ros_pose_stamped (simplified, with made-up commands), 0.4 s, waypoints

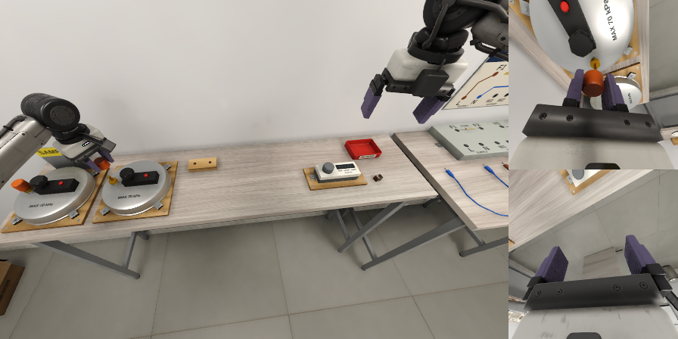R 610 -213 368, 0 0 -100, 0 -100 0, 94. L 525 527 166, 0 -1 -100, -95 32 0, 31. Base. Camera 235 13 593, 62 10 -78, 16 -99 0
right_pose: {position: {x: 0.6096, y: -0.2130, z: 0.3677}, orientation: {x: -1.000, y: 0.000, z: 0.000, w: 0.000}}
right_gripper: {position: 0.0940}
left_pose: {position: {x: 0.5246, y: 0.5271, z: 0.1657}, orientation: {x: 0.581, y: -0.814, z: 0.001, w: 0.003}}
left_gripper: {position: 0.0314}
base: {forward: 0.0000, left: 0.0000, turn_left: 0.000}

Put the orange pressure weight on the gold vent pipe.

right_pose: {position: {x: 0.6094, y: -0.2133, z: 0.3677}, orientation: {x: -1.000, y: 0.000, z: 0.000, w: 0.000}}
left_pose: {position: {x: 0.5229, y: 0.5486, z: 0.1277}, orientation: {x: 0.620, y: -0.785, z: 0.001, w: 0.003}}
left_gripper: {position: 0.0258}
base: {forward: -0.0001, left: 0.0001, turn_left: 0.000}
